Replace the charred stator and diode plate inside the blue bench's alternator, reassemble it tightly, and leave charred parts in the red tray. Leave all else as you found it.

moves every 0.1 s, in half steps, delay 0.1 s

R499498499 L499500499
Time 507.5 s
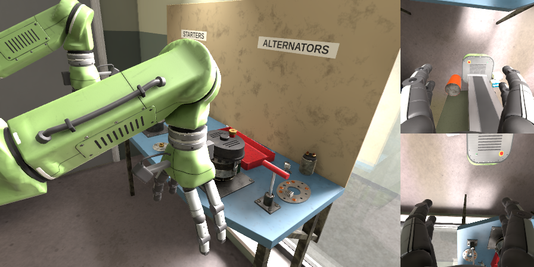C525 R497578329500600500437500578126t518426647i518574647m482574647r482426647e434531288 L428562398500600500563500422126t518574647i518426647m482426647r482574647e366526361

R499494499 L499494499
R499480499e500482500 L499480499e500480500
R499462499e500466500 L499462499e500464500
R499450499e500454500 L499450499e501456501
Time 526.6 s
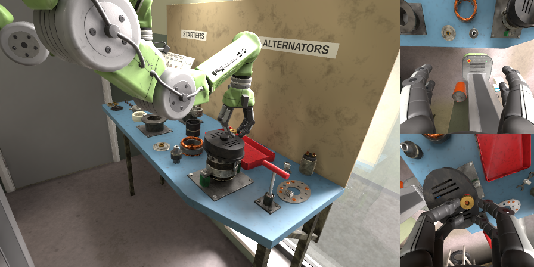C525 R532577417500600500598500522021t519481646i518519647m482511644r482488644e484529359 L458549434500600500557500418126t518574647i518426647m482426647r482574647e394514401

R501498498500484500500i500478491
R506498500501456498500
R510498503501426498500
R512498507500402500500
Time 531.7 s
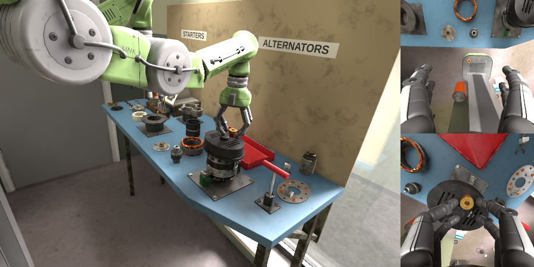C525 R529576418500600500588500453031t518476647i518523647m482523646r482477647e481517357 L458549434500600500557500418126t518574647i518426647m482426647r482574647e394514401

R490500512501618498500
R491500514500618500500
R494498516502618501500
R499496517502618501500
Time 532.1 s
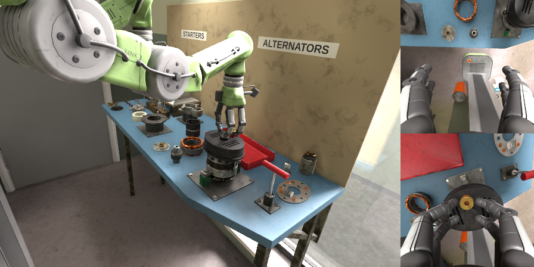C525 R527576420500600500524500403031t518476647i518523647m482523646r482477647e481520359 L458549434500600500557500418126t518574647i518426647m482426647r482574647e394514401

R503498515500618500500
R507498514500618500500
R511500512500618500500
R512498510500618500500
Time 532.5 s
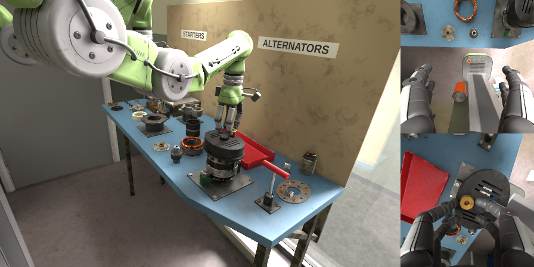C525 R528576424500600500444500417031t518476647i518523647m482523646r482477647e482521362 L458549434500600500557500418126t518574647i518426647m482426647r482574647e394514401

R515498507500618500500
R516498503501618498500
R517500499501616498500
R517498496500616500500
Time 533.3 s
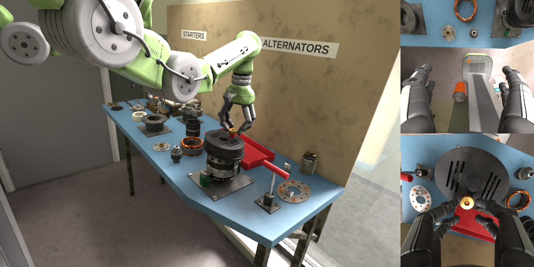C525 R534576425500600500425500566031t518476647i518523647m482523646r482477647e487522364 L458549434500600500557500418126t518574647i518426647m482426647r482574647e394514401

R505498481500616500500
R501498480500616500500
R498498480500618500500
R494500479500618500500
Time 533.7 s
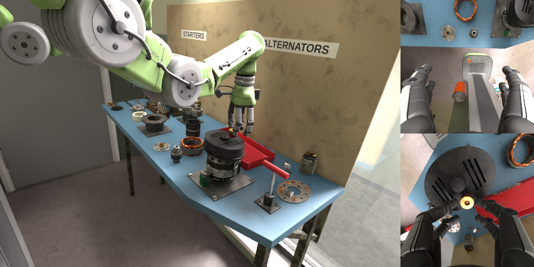C525 R536576422500600500499500600031t518476647i518523647m482523646r482477647e487525363 L458549434500600500557500418126t518574647i518426647m482426647r482574647e394514401

R491500482500618500500
R487500484502618501500
R486498488500606500500
R486498491500590500500
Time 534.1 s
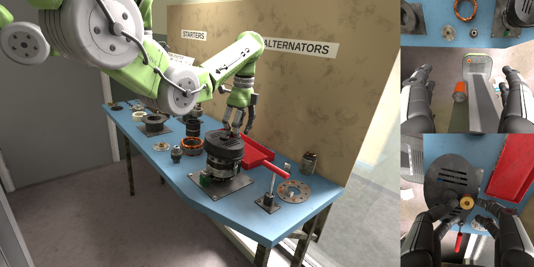C525 R534576418500600500574500567031t518476647i518523647m482523646r482477647e485528360 L458549434500600500557500418126t518574647i518426647m482426647r482574647e394514401

R491498495500562500500
R495500496500530500500
hold
R498498499
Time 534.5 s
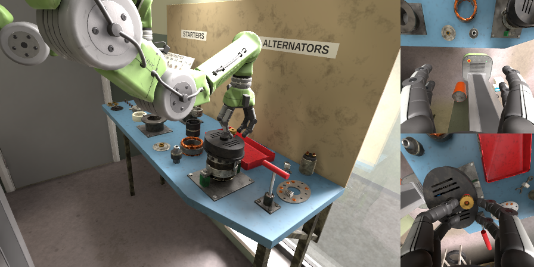C525 R533576417500600500597500526031t518476647i518523647m482523646r482477647e484529359 L458549434500600500557500418126t518574647i518426647m482426647r482574647e394514401

hold
Rt500506500i500495500m500495500r500505500
hold
Rt500506500i500495500r500505500
Rt500501500i500495500m500495500r500505500
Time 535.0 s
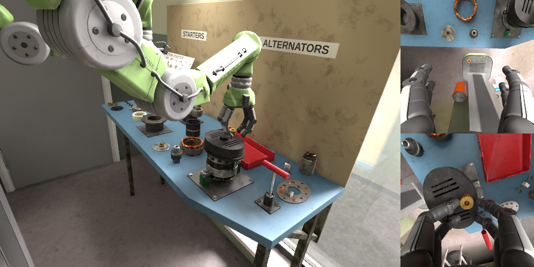C525 R532576417500600500597500526024t518480647i518520647m482520646r482480647e484529359 L458549434500600500557500418126t518574647i518426647m482426647r482574647e394514401

Rt500505498i500495498m500496498r500505498
Rt500511496i500487495m500488496r500512495
Rt500516493i500480491m500482492r500518492
Rt500516493i500479491m500484493r500516493
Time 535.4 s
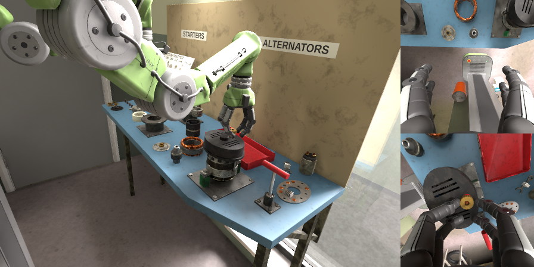C525 R532576417500600500597500526021t518481647i518518646m482514645r482486645e484529359 L458549434500600500557500418126t518574647i518426647m482426647r482574647e394514401

R501498498500484500500t500517493i500478491m500489495r500511495
R506498502500458500500
R509496505500426500500
R512496507501402498500r500508497
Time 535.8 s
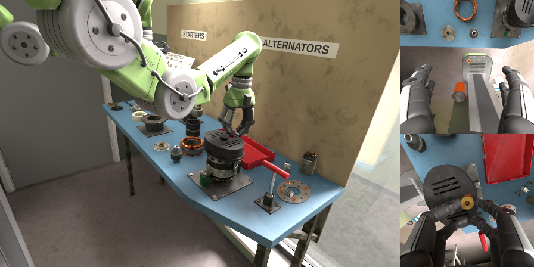C525 R533576418500600500592500539020t518482646i518518646m482506642r482495642e485529360 L458549434500600500557500418126t518574647i518426647m482426647r482574647e394514401

R511498512501388498500
R508498515500384500500
R506496515500382500500
R501496517500382500500
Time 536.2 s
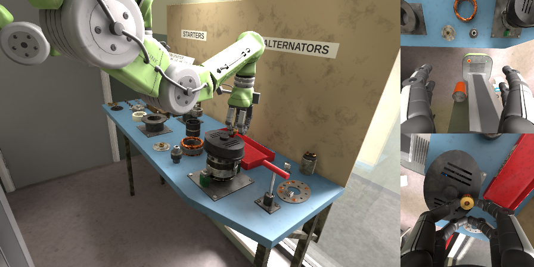C525 R535576420500600500541500591020t518482646i518518646m482506642r482495642e486526362 L458549434500600500557500418126t518574647i518426647m482426647r482574647e394514401

R497498516500382500500
R493496515500384500500
R490498515501384498500
R487498512501384498500
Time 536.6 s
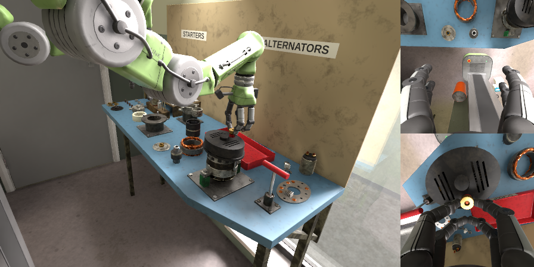C525 R535576424500600500458500591020t518482646i518518646m482506642r482495642e487523364 L458549434500600500557500418126t518574647i518426647m482426647r482574647e394514401

R484496510500382500500
R482498506500382500500
R482498503500382500500
R480498499500384500500
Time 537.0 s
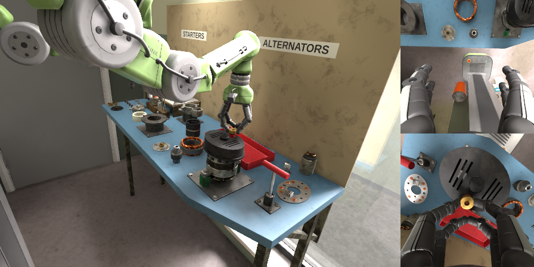C525 R533576426500600500404500529020t518483646i518518646m482506642r482495642e486522365 L458549434500600500557500418126t518574647i518426647m482426647r482574647e394514401

R481496495500384500500
R482498490500382500500
R485498487500382500500
R486496486501382498500
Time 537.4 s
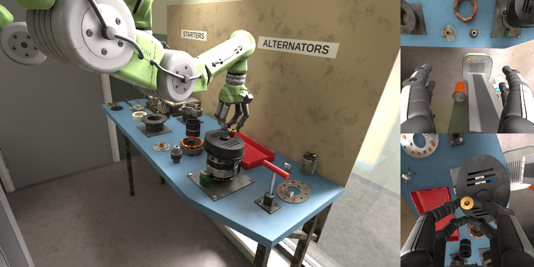C525 R529576426500600500414500448020t518483646i518518646m482506642r482495642e484522363 L458549434500600500557500418126t518574647i518426647m482426647r482574647e394514401

R489498483501382498500
R493498481498382499500
R498498480498384499500
R501498480500382500500
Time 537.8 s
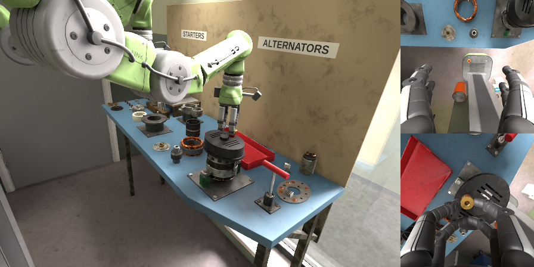C525 R527576423500600500482500402020t518483646i518518646m482506642r482495642e481521360 L458549434500600500557500418126t518574647i518426647m482426647r482574647e394514401

R505496481500382500500
R509498484500382500500
R510498485501382498500
R513496488501384498500
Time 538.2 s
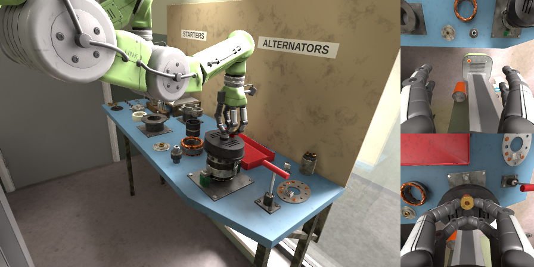C525 R528576419500600500561500421020t518483646i518518646m482506642r482495642e481520358 L458549434500600500557500418126t518574647i518426647m482426647r482574647e394514402

R513496490500392500500
R512494495500408500500
R510494498501438498500e506480502
R504494498501470498500
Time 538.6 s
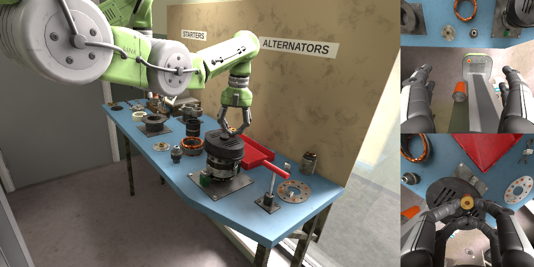C525 R531576417499600500599501485020t518483646i518518646m482506642r482495642e482517357 L458549434500600500557500418126t518574647i518426647m482426647r482574647e394514401

hold
hold
hold
Rt500508497i500488496m500496498r500504498
Rt500501500i500499500m500499500r500501500
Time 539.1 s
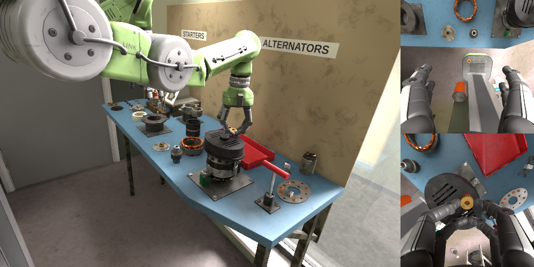C525 R531576417500600500600500498020t518482647i518518646m482506642r482495642e482515357 L458549434500600500557500418126t518574647i518426647m482426647r482574647e394514401

Rt500499500i500501500m500501500r500499500
Rt500499500i500502500m500501500r500498500
Rt500499500i500502500m500502500r500498500
Rt500498499i500503499m500503500r500497500
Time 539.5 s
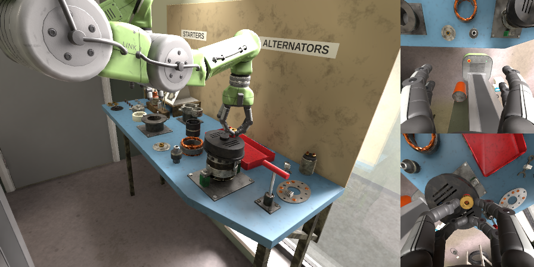C525 R531575417500600501600500498024t518480647i518520647m482508643r482493642e482515357 L458549434500600500557500418126t518574647i518426647m482426647r482574647e394514401

Rt500495499i500504500m500510502r500490502
Rt500496499i500503500m500511503r500488503
Rt500499500m500511503r500488503
Rm500507502r500492502
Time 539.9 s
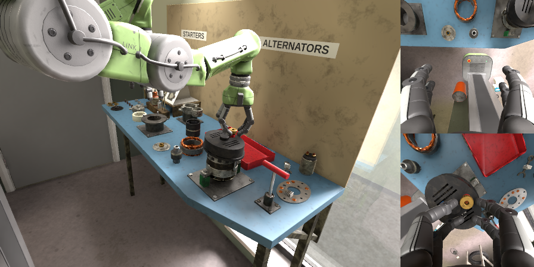C525 R531575417500600501600500498032t518475646i518523647m482517645r482483645e482515357 L458549434500600500557500418126t518574647i518426647m482426647r482574647e394514401

R496500499500516500500m500505501
R491502498500544500500m500503501r500497501
R487502500500574500500
R483502504500598500500
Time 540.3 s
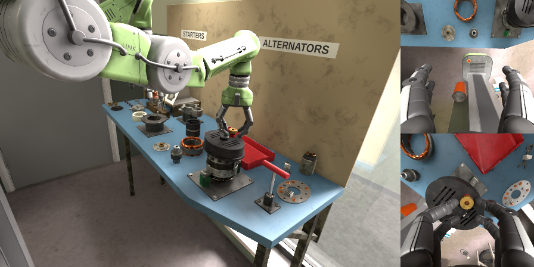C525 R530576417500600500597500477031t518477647i518523647m482523646r482477646e482516357 L458549434500600500557500418126t518574647i518426647m482426647r482574647e394514401

R485500508500612500500
R485498511500616500500
R490498512500616500500
R491498514502618501500
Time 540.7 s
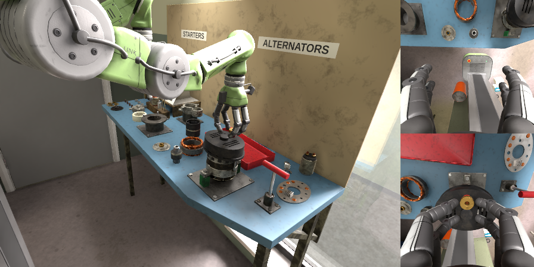C525 R528576419500600500552500415031t518477647i518523647m482523647r482477646e481519358 L458549434500600500557500418126t518574647i518426647m482426647r482574647e394514401

R494498516502618501500
R499500517500618500500
R503498515500618500500
R507498514500618500500
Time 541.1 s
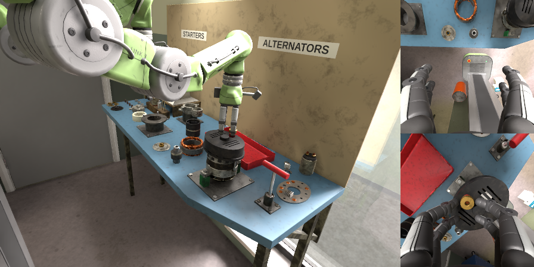C525 R527576423500600500471500404031t518477647i518523647m482523647r482477646e481520361 L458549434500600500557500418126t518574647i518426647m482426647r482574647e394514401

R511498512500618500500
R514498509500618500500
R516498506500618500500
R516498503500616500500
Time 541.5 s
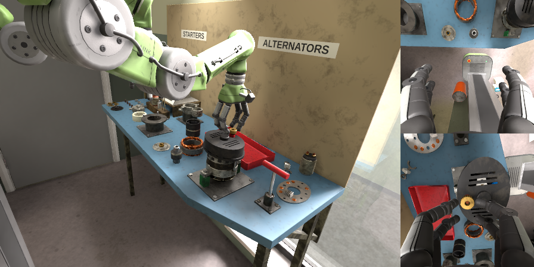C525 R529576426500600500409500458031t518477647i518523647m482523647r482477646e484521364 L458549434500600500557500418126t518574647i518426647m482426647r482574647e394514401

R516498500501616498500
R515498494501618498500
R515498492502618501500
R513498488502618501500
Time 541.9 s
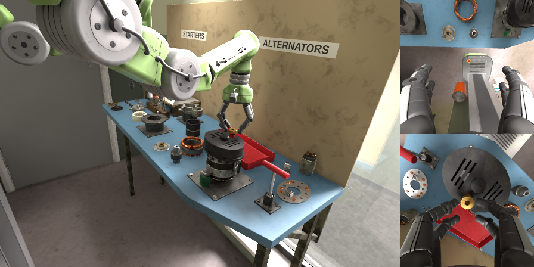C525 R533576426500600500408500540031t518477647i518523647m482523647r482477646e486521365 L458549434500600500557500418126t518574647i518426647m482426647r482574647e394514401

R512498486500618500500
R509500484500618500500
R505500481500616500500
R501500480500616500500
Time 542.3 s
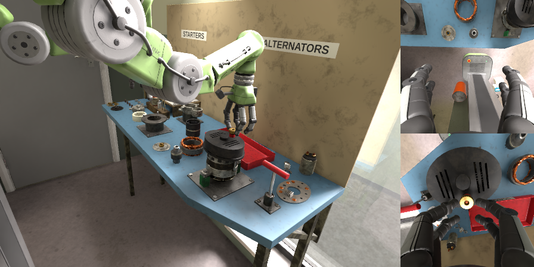C525 R536576423500600500469500595031t518477647i518523647m482523647r482477646e487523364 L458549434500600500557500418126t518574647i518426647m482426647r482574647e394514401

R498498480500618500500
R494498479500618500500
R490498481500618500500
R487498484500618500500
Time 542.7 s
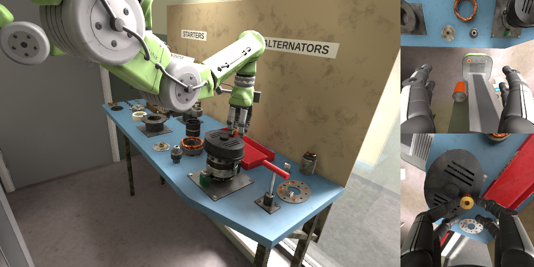C525 R535576419500600500551500586031t518477647i518523647m482523647r482477646e486526361 L458549434500600500557500418126t518574647i518426647m482426647r482574647e394514401

R486500488500608500500
R486500491502590501500
R490500494502562501500
R495498496500530500500
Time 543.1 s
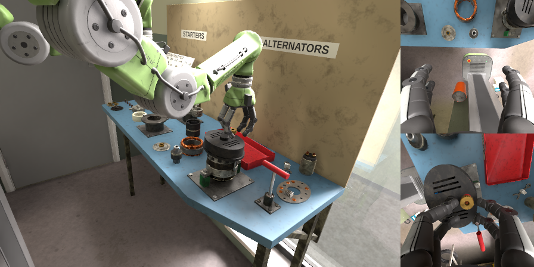C525 R533576417500600501595500532031t518477647i518523647m482523647r482477646e484528359 L458549434500600500557500418126t518574647i518426647m482426647r482574647e394514401

hold
hold
hold
Rt500505500i500495500m500495500r500505500
hold
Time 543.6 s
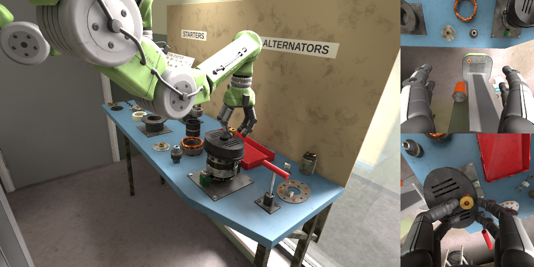C525 R533576417500600500597500525031t518477647i518523647m482523647r482477647e484529359 L458549434500600500557500418126t518574647i518426647m482426647r482574647e394514401

Rt500505500i500495500m500495500r500505500
Rt501500500i500495500m500495500r500505500
Rt500504498i500494498m500495498r500504498
Rt500510496i500487495m500488495r500512495
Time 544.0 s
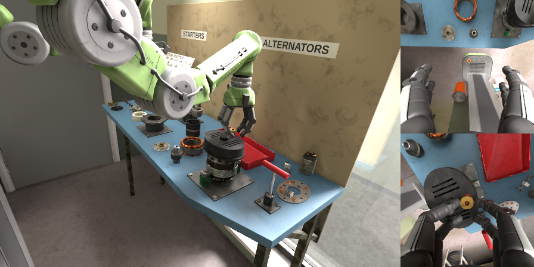C525 R532576417500600500597500525024t518480647i518519647m482517647r482483647e484529359 L458549434500600500557500418126t518574647i518426647m482426647r482574647e394514401

Rt500516494i500480491m500482492r500518492
Rt500516494i500479491r500516493
R500498500500484500500t500516494i500479491m500489496
R504498501500456500500m500492497r500508497
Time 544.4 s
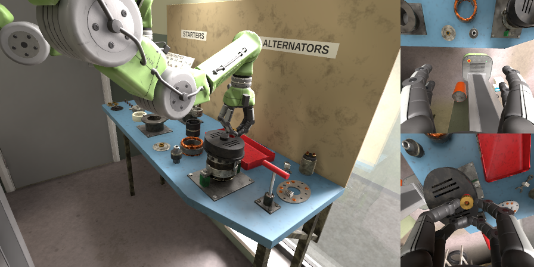C525 R533576417500600500597500526020t518482646i518518646m482506642r482494642e484529359 L458549434500600500557500418126t518574647i518426647m482426647r482574647e394514401

R509498505500426500500
R511498509500402500500
R509498511500388500500
R507498514501384498500
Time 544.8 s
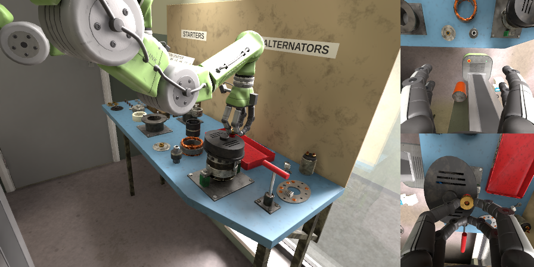C525 R535576419500600500567500574020t518482646i518518646m482506642r482494642e485527360 L458549434500600500557500418126t518574647i518426647m482426647r482574647e394514401

R504498517501384498500
R501498517500382500500
R497498516500382500500
R494498516500382500500
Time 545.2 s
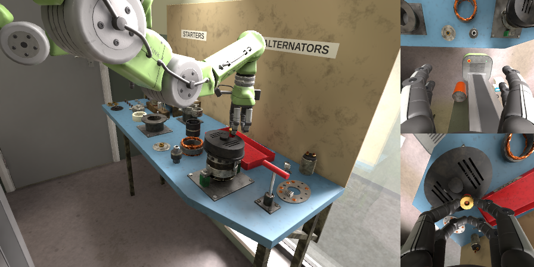C525 R536576422500600500489500599020t518482646i518518646m482506642r482494642e487524363 L458549434500600500557500418126t518574647i518426647m482426647r482574647e394514401

R490498515500382500500
R487498512501382498500
R484498510501382498500
R482498506500384500500
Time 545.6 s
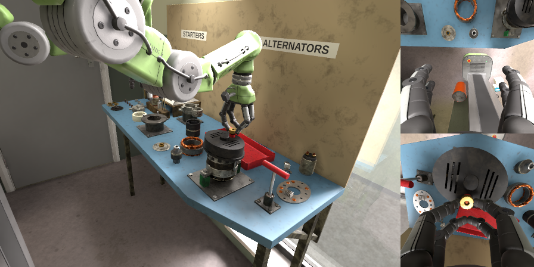C525 R534576426500600500418500558020t518482646i518518646m482506642r482494642e487522365 L458549434500600500557500418126t518574647i518426647m482426647r482574647e394514401

R482498503500382500500
R480498499500382500500
R481498495500382500500
R482498490500382500500
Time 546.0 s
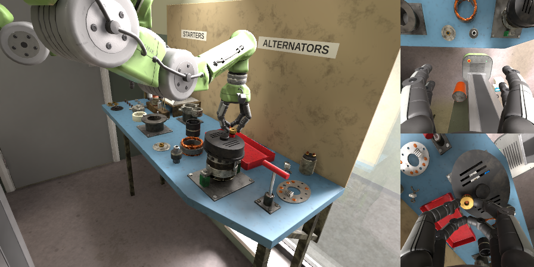C525 R530576426500600500403500477020t518482646i518518646m482506642r482494642e485521365 L458549434500600500557500418126t518574647i518426647m482426647r482574647e394514401

R485498487500382500500
R486498486500382500500
R490498484500382500500
R494498482500382500500
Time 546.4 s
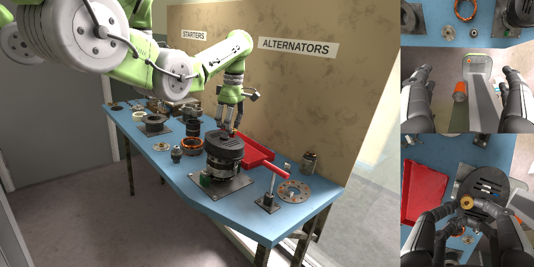C525 R527576424500600500452500412020t518482646i518518646m482506642r482494642e482521362 L458549434500600500557500418126t518574647i518426647m482426647r482574647e394514401

R498498480500382500500
R501498480501382498500
R504498483501382498500
R509498484498382499500
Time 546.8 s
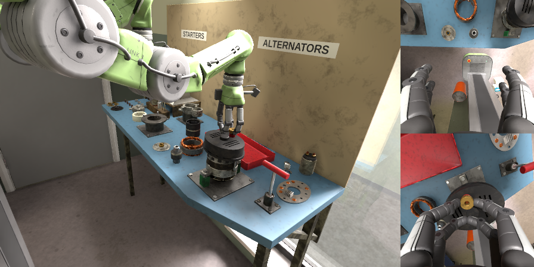C525 R527576420500600500534500406020t518482646i518518646m482506642r482494642e481520359 L458549434500600500557500418126t518574647i518426647m482426647r482574647e394514401

R512498486498382499500
R515496489500382500500
R515496492500392500500
R512496495500408500500
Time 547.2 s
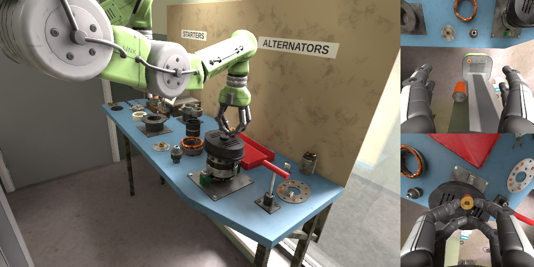C525 R530576418500600500593500462020t518482646i518518646m482506642r482494642e481518357 L458549434500600500557500418126t518574647i518426647m482426647r482574647e394514401

R508496496500438500500
R503496500500470500500
hold
R498496499
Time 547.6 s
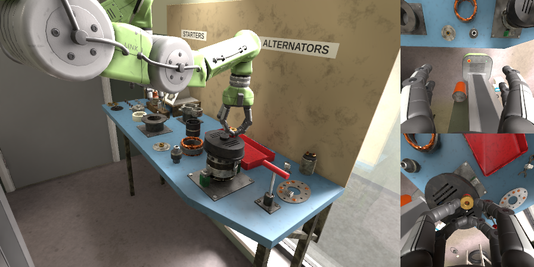C525 R531576417500600499600500499020t518482646i518518646m482506642r482494642e482516358 L458549434500600500557500418126t518574647i518426647m482426647r482574647e394514401

hold
Rt500508497i501489496m500496498r500504498
Rt499500500i500499500m500499500r500501500
Rt500499500i500501500m500501500r500499500
Rt500499500i500501500m500502500r500498500
Rt500498500i500502500m500502500r500498500
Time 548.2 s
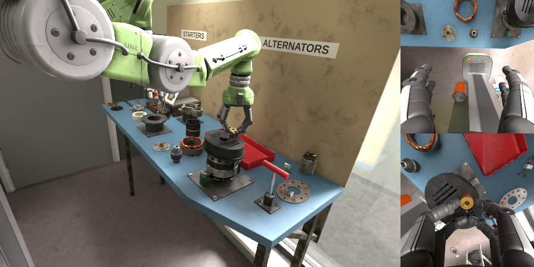C525 R531575417500600500600500499024t518480647i518519647m482507643r482493643e482516358 L458549434500600500557500418126t518574647i518426647m482426647r482574647e394514401

Rt500498500i500502500m500503500r500497500
Rt500496500i500504500m500510502r500490502
Rt500498500i500503500m500512503r500488503
Rm500511503r500489503
Rm500508502r500493502
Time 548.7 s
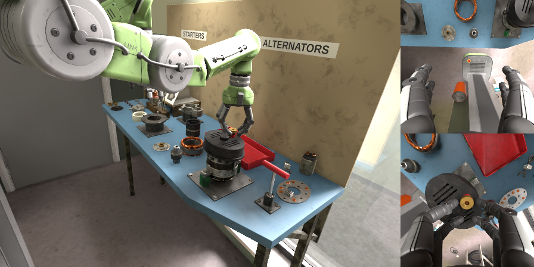C525 R531575417500600500600500499031t518476647i518523647m482517645r482483645e482515358 L458549434500600500557500418126t518574647i518426647m482426647r482574647e394514401

R496500499500516500500r500496501
R491502498501544498500m500503501
R487502500501574498500r500498501
R483500504500598500500
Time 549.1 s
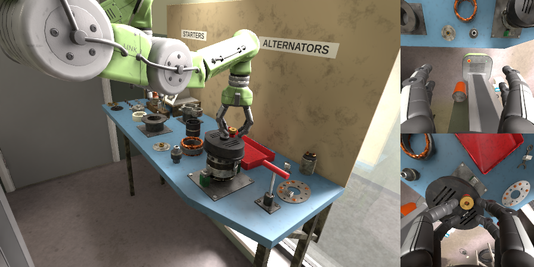C525 R530576417500600500598500478031t518476647i518523647m482523646r482478646e482516357 L458549434500600500557500418126t518574647i518426647m482426647r482574647e394514401

R485496508502612501500
R487498510500618500500
R488500514500618500500
R491500516500618500500
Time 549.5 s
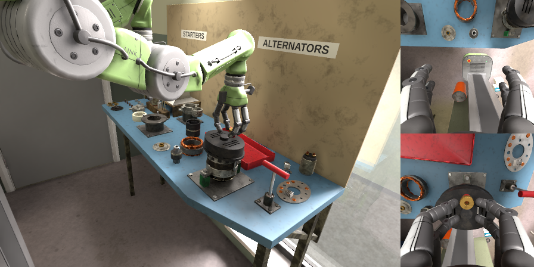C525 R527576419500600500552500415031t518476647i518523647m482523647r482477647e481519358 L458549434500600500557500418126t518574647i518426647m482426647r482574647e394514401

R496498515502618501500
R500498516500618500500
R503498515500618500500
R506498515500618500500
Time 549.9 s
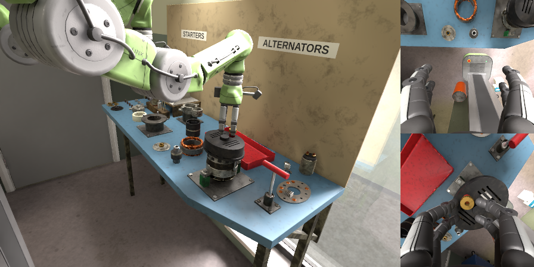C525 R527576423500600500471500404031t518476647i518523647m482523647r482477647e482521361 L458549434500600500557500418126t518574647i518426647m482426647r482574647e394514401

R509498511501618498500
R514498509501618498500
R515498507500618500500
R516498503502618501500
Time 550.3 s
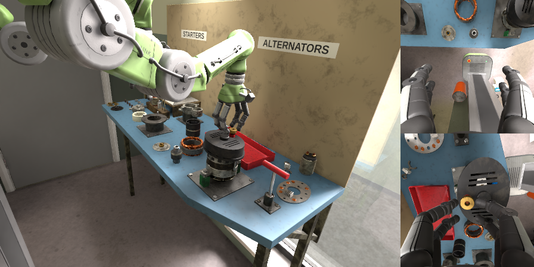C525 R529576426500600500409500458031t518476647i518523647m482523647r482477647e483521364 L458549434500600500557500418126t518574647i518426647m482426647r482574647e394514401

R517498499500618500500
R517500496500618500500
R515498492500618500500
R513498488501618498500
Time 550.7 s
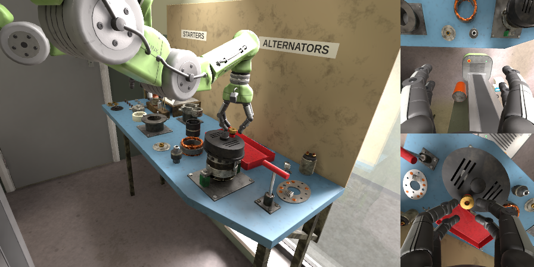C525 R533576426500600500409500540031t518476647i518523647m482523647r482477647e486521365 L458549434500600500557500418126t518574647i518426647m482426647r482574647e394514401

R510498485501618498500
R509498484500618500500
R505498481500618500500
R503498481500618500500
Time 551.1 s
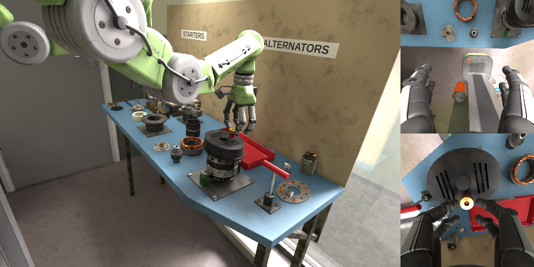C525 R535576423500600500470500595031t518476647i518523647m482523647r482477647e487523364 L458549434500600500557500418126t518574647i518426647m482426647r482574647e394514401

R497500479500618500500
R494498479500618500500
R490500481500618500500
R487500484500616500500
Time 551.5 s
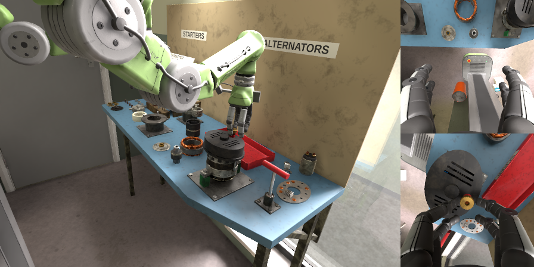C525 R535576419500600500552500586031t518476647i518523647m482523647r482477647e486526362 L458549434500600500557500418126t518574647i518426647m482426647r482574647e394514401

R486500488500608500500
R488498493501592498500
R491498495501562498500
R493500496500530500500
